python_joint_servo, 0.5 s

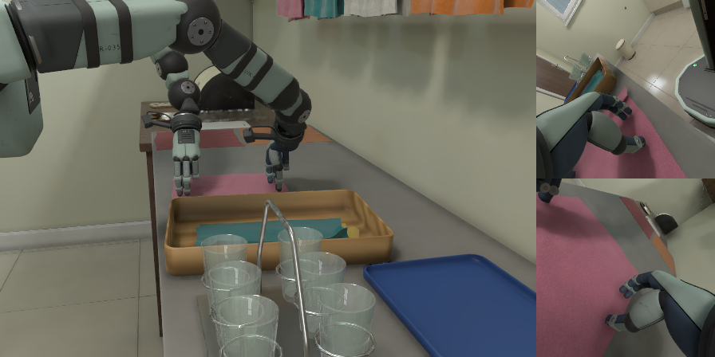R joints 103 -11 23 54 -16 -34 -58, 569 90 17, 0 -1 -100, 13 99 -1, 40, tips 13 13 105, 20 66 105, 6 66 105, -8 34 55. L joints 127 25 13 119 -11 -19 -104, 376 117 18, 0 -1 -100, 13 99 -1, 40, tips 12 -13 105, 20 -66 105, 5 -65 105, -8 -34 55. Torso joints 675. Base. Camera 245 -889 342, 29 91 -29, 95 -30 0
right.servo_j([1.800, -0.188, 0.406, 0.950, -0.288, -0.592, -1.019])
right.gripper.move(0.040)
right.move_thumb(0.013, 0.013, 0.105)
right.move_index(0.020, 0.066, 0.105)
right.move_middle(0.006, 0.066, 0.105)
right.move_ring(-0.008, 0.034, 0.055)
left.servo_j([2.216, 0.430, 0.230, 2.085, -0.192, -0.334, -1.818])
left.gripper.move(0.040)
left.move_thumb(0.012, -0.013, 0.105)
left.move_index(0.020, -0.066, 0.105)
left.move_middle(0.005, -0.065, 0.105)
left.move_ring(-0.008, -0.034, 0.055)
torso.move(0.675)
base.move(0.000, 0.000, 0.000)

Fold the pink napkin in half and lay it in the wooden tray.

right.servo_j([1.778, -0.191, 0.402, 0.931, -0.288, -0.591, -1.024])
right.move_index(0.020, 0.065, 0.105)
right.move_middle(0.006, 0.065, 0.105)
right.move_ring(-0.008, 0.034, 0.056)
left.servo_j([2.195, 0.427, 0.230, 2.074, -0.196, -0.327, -1.825])
left.move_middle(0.005, -0.066, 0.105)
